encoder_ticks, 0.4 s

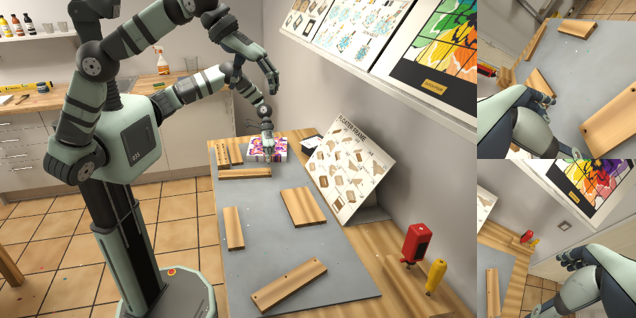R joints 157 -11 23 46 43 -69 -20, 554 -66 607, 0 0 -100, 100 0 0, 81, tips 13 -10 103, 18 89 104, 3 90 105, -11 90 102. L joints 116 31 -42 82 -68 -24 -74, 425 431 114, -3 4 -100, -48 87 5, 57, tips 13 8 103, 13 -86 105, 5 -37 62, -9 -33 55. Torso joints 832. Base. Camera 771 -665 816, -34 78 -53, 93 37 -7
3839,1922,2309,2576,2542,1264,1817,81,13,-10,103,18,89,104,3,90,105,-11,90,102,3369,2406,1569,2983,1278,1772,1210,57,13,8,103,13,-86,105,5,-37,62,-9,-33,55,832,0,0,2048

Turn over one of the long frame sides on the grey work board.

3840,1924,2310,2579,2543,1265,1815,81,13,-10,103,18,89,104,3,90,105,-11,90,102,3237,2459,1657,2849,1277,1745,1177,57,13,9,103,13,-88,104,5,-36,63,-9,-33,55,832,0,0,2048
